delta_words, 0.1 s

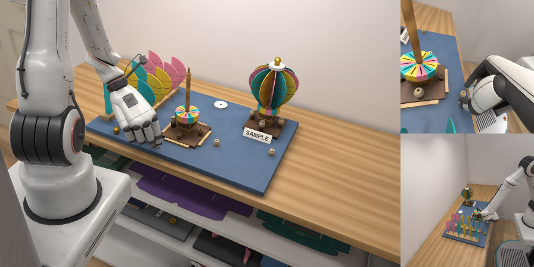R -119 704 921, 22 97 15, 55 0 -83, 19, tips 21 38 176, 22 95 178, 9 62 105, -14 57 94, -31 56 84. Base. Camera 1613, 3 59 81, 100 -5 0

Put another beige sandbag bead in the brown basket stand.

R left 1 down 12 close 5t500503500i500495500m500500500r500500500l501500500 B500500500
